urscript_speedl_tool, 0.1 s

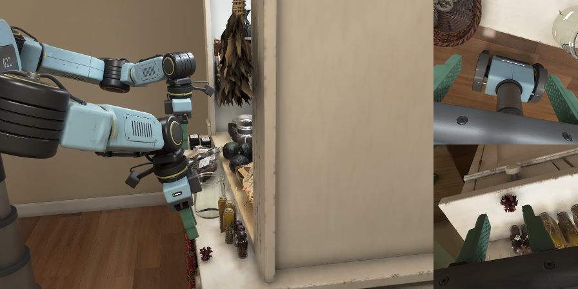R -69 422 756, 23 97 4, -13 -1 99, 40. L -110 337 1103, -2 100 0, 16 0 -99, 102. Camera 485, -1 31 95, 100 4 0

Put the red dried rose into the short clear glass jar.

speedl(in_tool([-0.010, 0.000, 0.071, -0.02, -0.03, -0.01]), a=5) # right
rq_move(161) # right
speedl(in_tool([-0.082, -0.162, -0.027, 0.00, 0.07, 0.14]), a=5) # left
rq_move(17) # left
